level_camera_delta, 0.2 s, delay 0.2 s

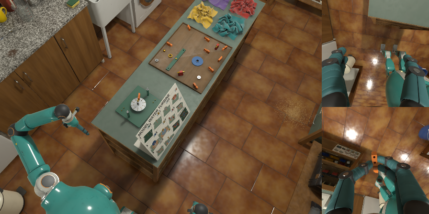R 217 1425 14, 1 100 0, -13 0 -99, 7, tips 0 -13 145, 12 10 147, -12 11 146. L -460 1290 460, 0 100 -1, 89 0 -46, 126, tips 0 75 145, 12 -74 147, -12 -74 147. Base. Camera 1520, 2 91 42, 100 -2 0

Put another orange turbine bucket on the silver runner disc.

R501500500500500500493t500515494i500487494m500488495 L501500500 B502542461
